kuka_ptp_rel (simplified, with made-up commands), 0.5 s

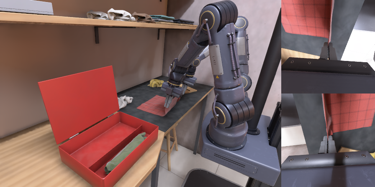R joints -1 15 18 126 -41 43 -42, 370 -157 78, 17 0 -99, 99 -1 17, 2. L joints -39 24 -10 121 -34 45 -36, 372 94 78, 17 12 -98, -99 3 -16, 2. Torso joints 441. Base. Camera 57 845 471, 51 -77 -38, -83 -56 2

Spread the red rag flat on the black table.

R: PTP_REL {A1 4.61, A2 13.43, A3 2.73, A4 -18.66, A5 8.66, A6 18.07, A7 -11.24}
R: GRIP(1.6)
L: PTP_REL {A1 13.38, A2 8.92, A3 4.69, A4 -16.81, A5 15.20, A6 13.11, A7 -19.67}
L: GRIP(5.4)
